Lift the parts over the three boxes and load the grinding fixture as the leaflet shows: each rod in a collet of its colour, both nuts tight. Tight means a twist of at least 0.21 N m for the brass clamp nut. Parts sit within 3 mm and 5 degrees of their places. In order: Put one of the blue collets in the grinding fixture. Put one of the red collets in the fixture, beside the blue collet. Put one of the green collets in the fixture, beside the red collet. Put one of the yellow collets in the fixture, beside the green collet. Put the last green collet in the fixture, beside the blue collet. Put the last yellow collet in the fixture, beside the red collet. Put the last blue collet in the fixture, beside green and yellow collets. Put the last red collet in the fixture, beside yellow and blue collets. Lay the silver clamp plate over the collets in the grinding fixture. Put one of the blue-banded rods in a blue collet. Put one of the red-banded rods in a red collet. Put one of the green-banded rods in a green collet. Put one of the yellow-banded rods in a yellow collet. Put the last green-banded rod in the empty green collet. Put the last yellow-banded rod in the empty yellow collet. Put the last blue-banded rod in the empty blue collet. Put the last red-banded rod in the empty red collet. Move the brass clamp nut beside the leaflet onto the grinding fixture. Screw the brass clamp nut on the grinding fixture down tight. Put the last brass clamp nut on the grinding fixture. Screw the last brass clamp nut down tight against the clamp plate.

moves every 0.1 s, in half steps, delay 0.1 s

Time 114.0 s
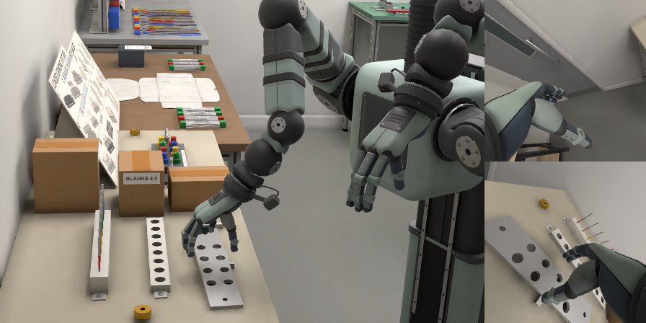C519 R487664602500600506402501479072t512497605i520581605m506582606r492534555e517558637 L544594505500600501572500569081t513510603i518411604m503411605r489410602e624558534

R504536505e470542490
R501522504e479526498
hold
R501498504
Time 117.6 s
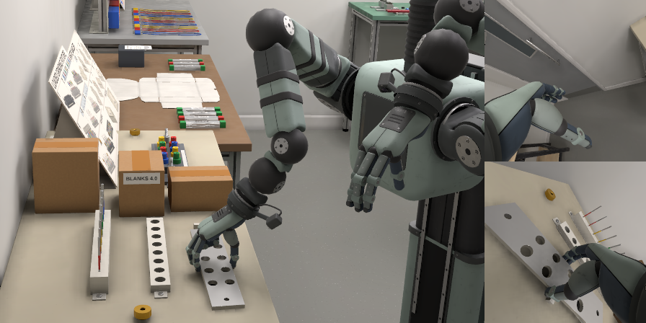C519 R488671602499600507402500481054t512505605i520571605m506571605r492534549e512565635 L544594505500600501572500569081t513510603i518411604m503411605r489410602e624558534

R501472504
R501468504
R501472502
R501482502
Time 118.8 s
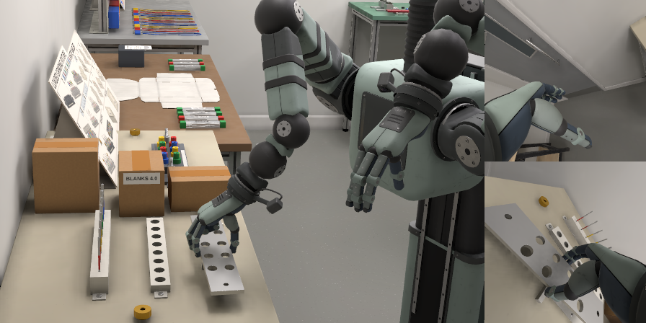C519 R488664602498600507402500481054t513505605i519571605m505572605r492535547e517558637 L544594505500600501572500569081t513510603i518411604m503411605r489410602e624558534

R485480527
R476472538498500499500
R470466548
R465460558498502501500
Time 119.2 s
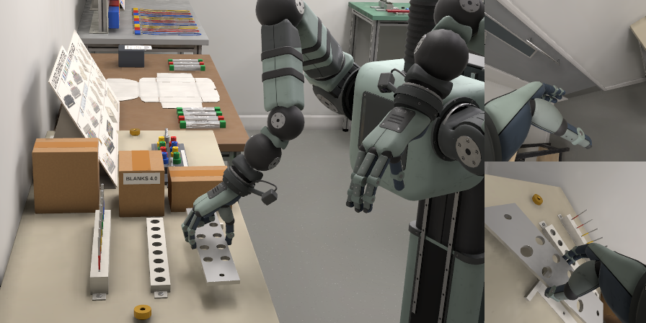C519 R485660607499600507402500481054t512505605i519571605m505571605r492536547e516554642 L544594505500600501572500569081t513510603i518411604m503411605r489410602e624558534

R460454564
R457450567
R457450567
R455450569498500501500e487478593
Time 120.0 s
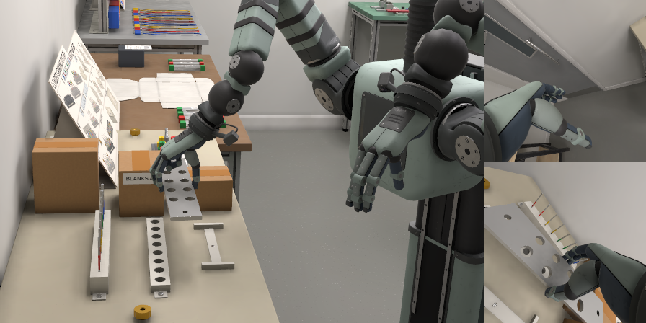C519 R467642634499600505401500483054t512505605i519571605m505571605r492536547e511543677 L544594505500600501572500569081t513510603i518411604m503411605r489410602e624558534

R466476583
R467484587498502501500
R472490589
R477496592
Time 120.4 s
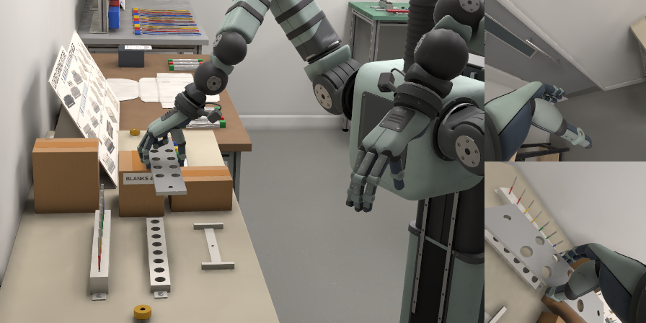C519 R459637651499600504401500484054t512505605i519571605m505571605r492536547e513543697 L544594505500600501572500569081t513510603i518411604m503411605r489410602e624558534

R481498580
R489498562e522496527
R493500548500500500500e538456452
R496496545e540448422
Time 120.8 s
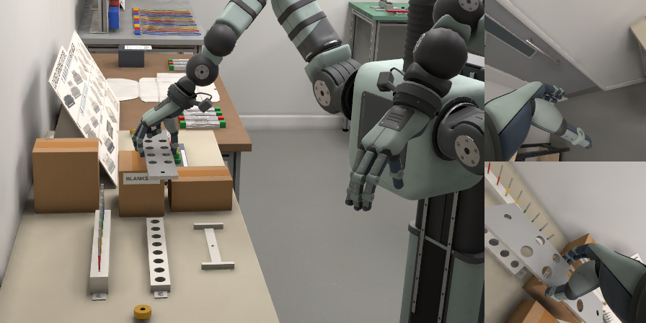C519 R455637667500600503401500484054t512505605i519571605m505571605r492536547e516545711 L543594506500600501572500569081t513510603i518411604m503411605r489410602e624558534

R497492555e531466447
R497492576498502501500e521482473
R497496592e515490485
R501498598e507496494
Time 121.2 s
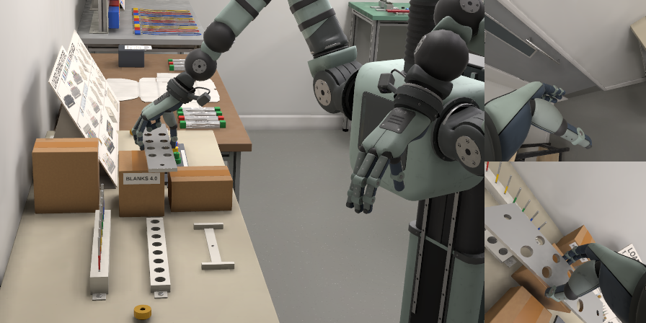C519 R453637680500600503401500484054t512505605i519571605m505571605r492536547e523537699 L544595505500600501572500569081t513510603i518411604m503411605r489410602e624558534

R506498594498500501500e499500496
R511498595e492502494
R516498591498502499500e486506494
R518496591e480510497
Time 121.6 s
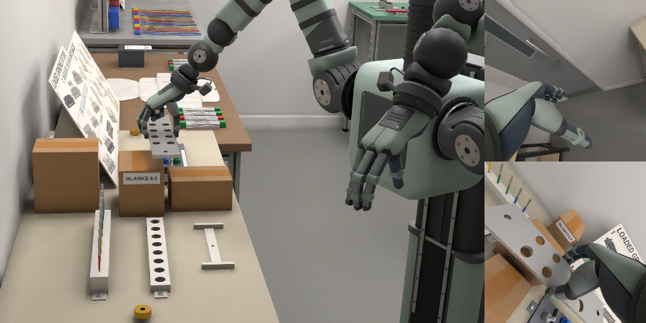C519 R454637701500600502401500485054t512505605i519571605m505571605r492536547e524536698 L543594506500600501572500569081t513510603i518411604m503411605r489410602e624558534

R516496593e473516501
R513498594498502501500e464522506
R508498593e456530513
R502498593e452536520
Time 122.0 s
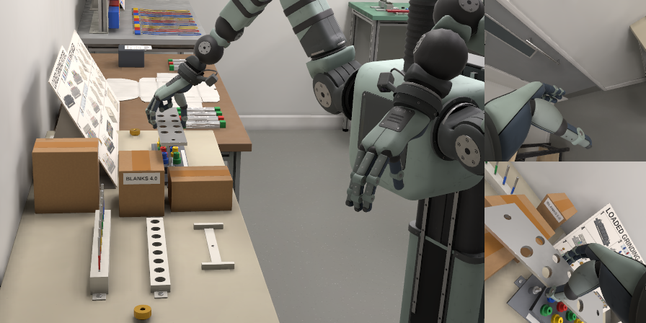C519 R457637720500600500401500486054t512505605i519571605m505571605r492536547e519539699 L544594505500600501572500569081t513510603i518411604m503411605r489410602e624558534

R495504591498500501500e456542536
R492514590498502501500e459550547
R493528583e469552557
R491544571
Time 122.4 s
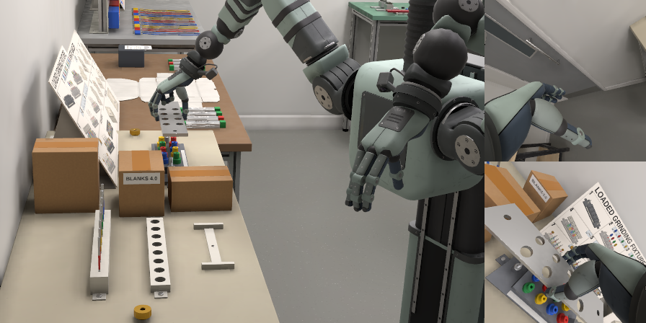C519 R456638737500600499401500486054t512505605i519571605m505571605r492536547e509548706 L543594505500600501572500569081t513510603i518411604m503411605r489410602e624558534

R492552559
R494550543498500501500
R495544526
R499536513
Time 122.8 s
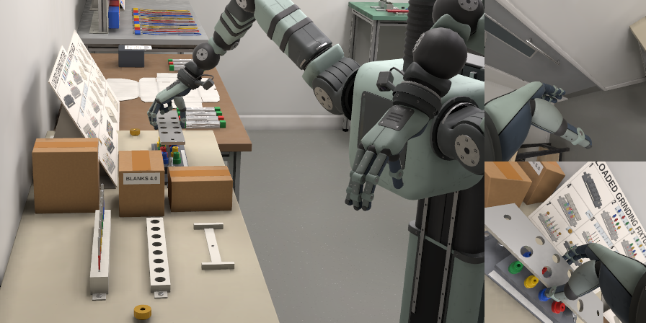C519 R454649753501600498401500487054t512505605i519571605m505571605r492536546e506559719 L543594506500600500572500569081t513510603i518411604m503411605r489410602e624558534

R503522503
R504506499
hold
hold
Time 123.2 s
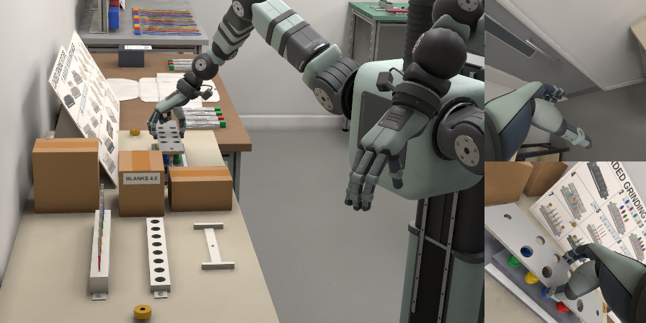C519 R453656755500600498401500487054t512505605i519571605m505571605r492536547e505563722 L543594506500600501572500569081t513510603i518411604m503411605r489410602e624558534

R502496499
R504500499502502501500
R505508496502504501500
R505510496
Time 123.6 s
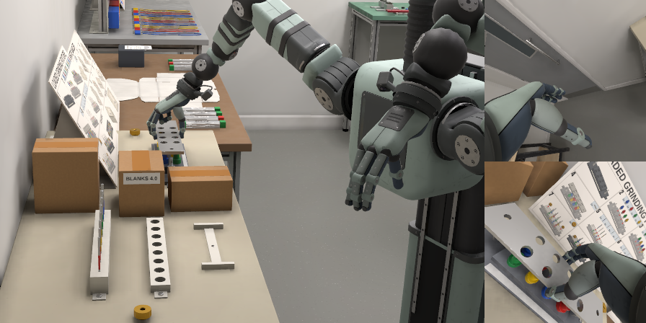C519 R453656755500600499401500487054t512505605i519571605m505571605r492536546e505563722 L543594506500600501572500569081t513510603i518411604m503411605r489410602e624558534

R504504499501502502500
hold
hold
hold
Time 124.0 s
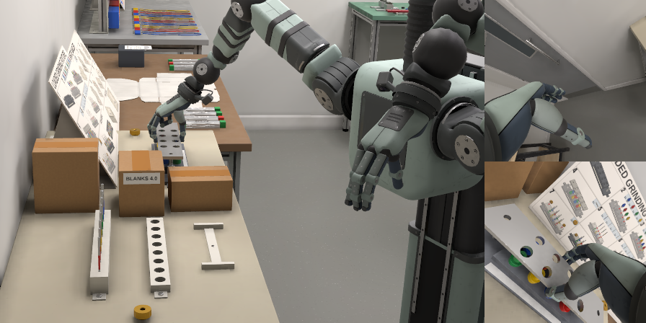C519 R453658754499600499401499489054t512505605i519571605m505571605r492536547e504564722 L543594506500600500572500569081t513510603i518411604m503411605r489410602e624558534

R503496497
hold
R503496497502498499500
R504498499
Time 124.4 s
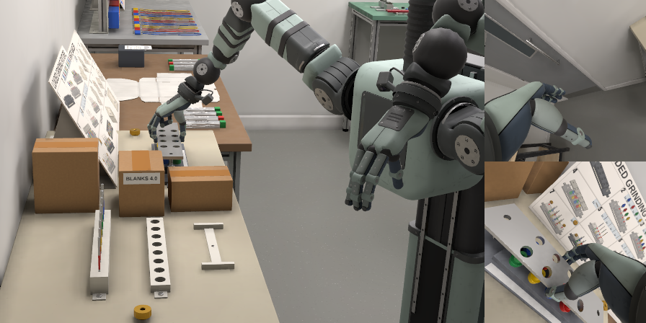C519 R454658754499600499401499489054t512505605i519571605m505571605r492536546e504564722 L543594506500600500572500569081t513510603i518411604m503411605r489410602e624558534

R504502499
R502504499
R502504499
R502504499
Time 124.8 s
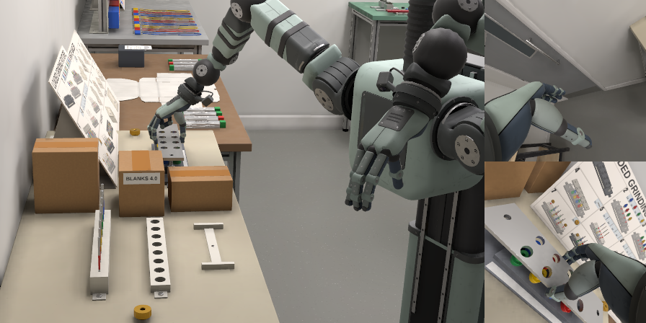C519 R453659754500600500401500488054t512505605i519571605m505571605r492536547e504564722 L543594506500600501572500569081t513510603i518411604m503411605r489410602e624558534

R504502499
hold
hold
hold
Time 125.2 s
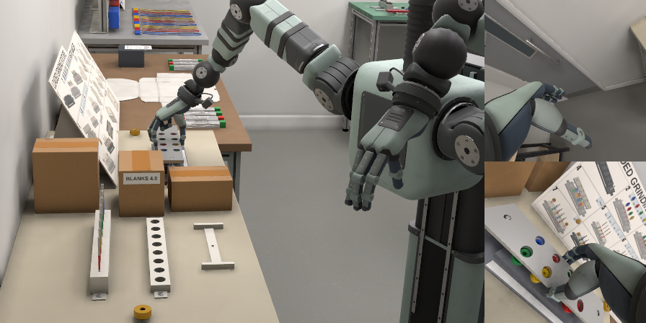C519 R454660754500600500401500488054t512505605i519571605m505571605r492536546e504565722 L543594506500600500572500569081t513510603i518411604m503411605r489410602e624558534

hold
hold
R503494497
hold
R505494496
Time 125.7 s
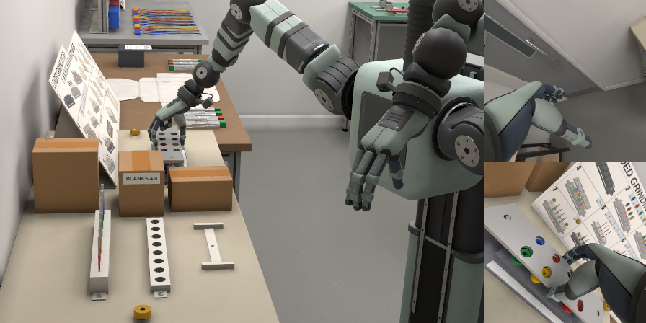C519 R454660754500600500401500488054t512505605i519571605m505571605r492536546e504565722 L543594506500600500572500569081t513510603i518411604m503411605r489410602e624558534

hold
hold
R503500497
R503506497
R502510499
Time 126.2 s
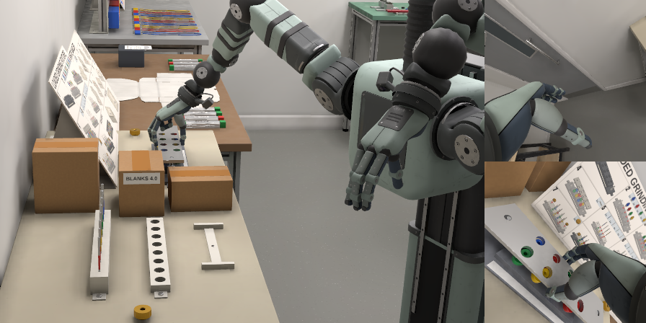C519 R454660754499600500401499488054t511505605i519571605m505572605r492536546e504565722 L543594506500600500572500569081t513510603i518411604m503411605r489410602e624558534

R502510499498500501500
R502510499
R504508499
R504504499
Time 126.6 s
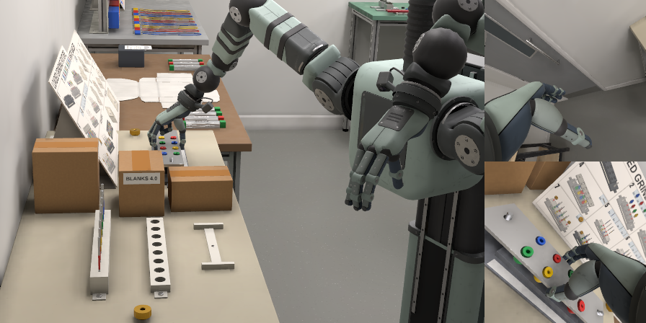C519 R454663754499600499401499488054t511505605i519571605m505572605r492536546e503567723 L543594506500600500572500569081t513510603i518411604m503411605r489410602e624558534

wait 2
R502498499t502514499i499492500m501493499
Rt501505500i500497500m500498500
Rt500499500i500501500m500501500
hold
R504498499i500501500m500501500
Rt500499500i500501500m500501500
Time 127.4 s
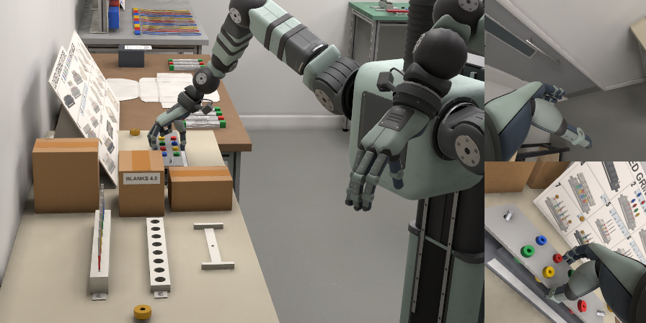C519 R454664754499600499401499488058t511503605i519573605m505573605r492536546e503568724 L543594506500600501572500569081t513510603i518411604m503411605r489410602e624558534

Rt500498500i500503500m500503500
Rt500493500i500509500m500508500r500499502
Rt501494500r500499504
R502498499r500499504
Rt501500500r500499505
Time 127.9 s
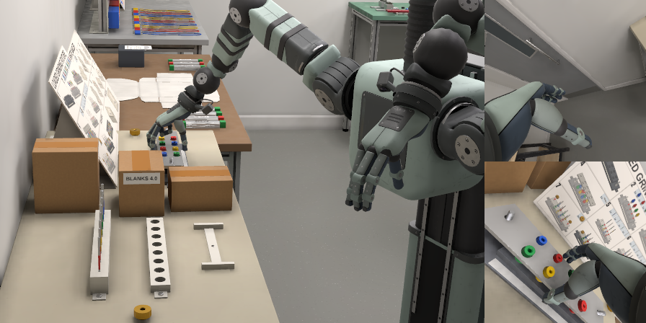C519 R454664754499600499401499488070t511497605i519580605m505580606r492535548e503568724 L543594505500600501572500569081t513510603i518411604m503411605r489410602e624558534

Rt501501500i501500500r500499505
Rr500499504
hold
R502496499r500500501
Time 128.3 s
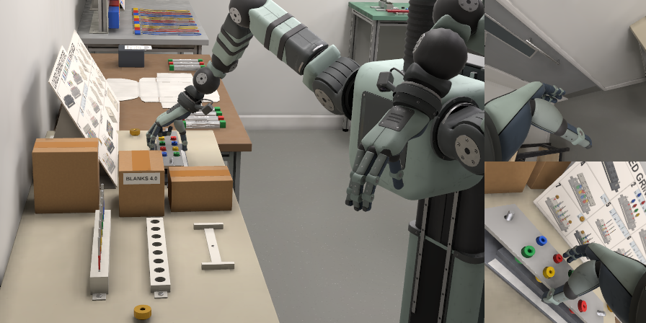C519 R454664754499600499401499488072t512497605i520582605m505581605r492534555e503568723 L543594505500600501572500569081t513510603i518411604m503411605r489410602e624558534

R502484499
R502472499
R504460499
R502456499
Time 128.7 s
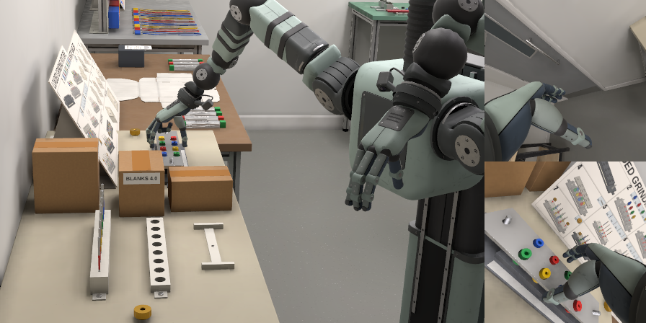C519 R454660754499600499401499488071t512497605i520582605m505581605r492534555e503566722 L543594506500600501572500569081t513510603i518411604m503411605r489410602e624558534

R502460499
R502470499
R502482499
hold
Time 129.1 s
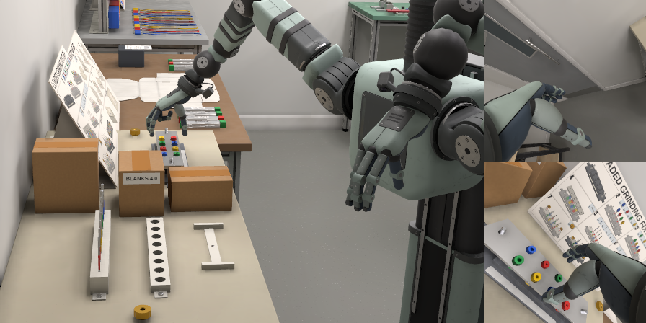C519 R454653754499600499401499488071t512497605i520582605m505581605r492534555e505561720 L543594505500600501572500569081t513510603i518411604m503411605r489410602e624558534

hold
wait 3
R502500501
hold
hold
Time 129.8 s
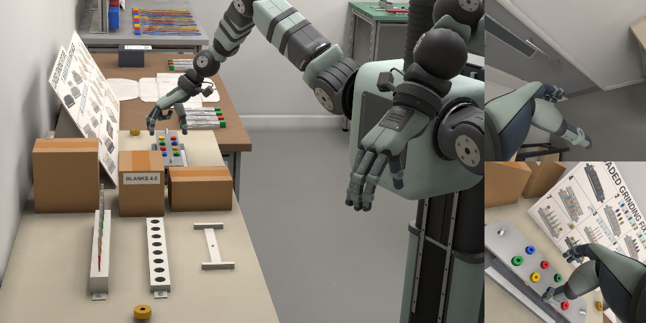C519 R454653754499600499401499488071t512497605i520582605m505581605r492534555e505561720 L543594505500600501572500569081t513510603i518411604m503411605r489410602e624558534

hold
Ri499500500
Rt500498500i498502500m499489498
Rt500495500i495505500m499466485
Rt500493499i494506499m500460469
Ri495505499m501469461
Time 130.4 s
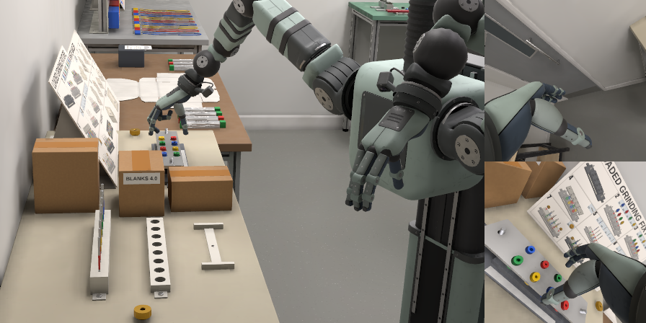C519 R454653754499600499401499488066t512494604i517586605m504558598r492534555e505561720 L543594505500600501572500569081t513510603i518411604m503411605r489410602e624558534

Rt500497499i497502499
hold
Rm500499496
Rm500500498
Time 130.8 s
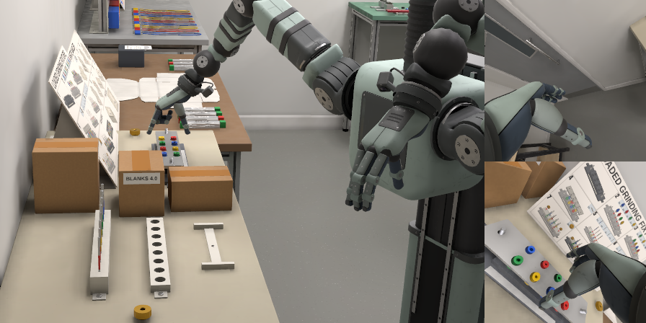C519 R454653754499600499401499488060t512490603i513589604m505536564r492534555e505561720 L543594505500600501572500569081t513510603i518411604m503411605r489410602e624558534

R501494489t501507501i500497501
R496484472499498502500t501510498i500493501
R490472451t500513493i500490498
R486460431t500512488i500490493
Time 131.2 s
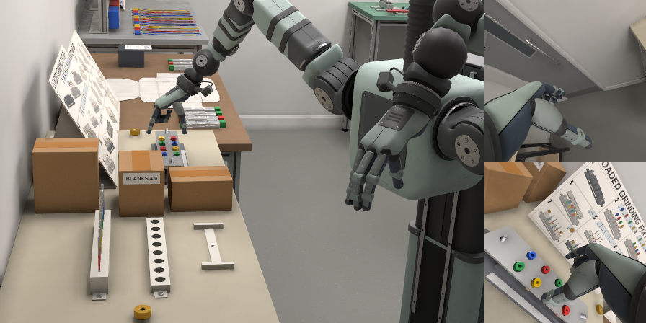C519 R453651750498600499401498488050t513498603i513584605m505537562r492534555e505560718 L543594506500600500572500569081t513510603i518411604m503411605r489410602e624558534

R483454418501498502500t500511488i500491489
R481450412499498504500t500510493i500491489
R482450409499498504500t500510497i500491493
R482450409499498502500t501510499i501490497
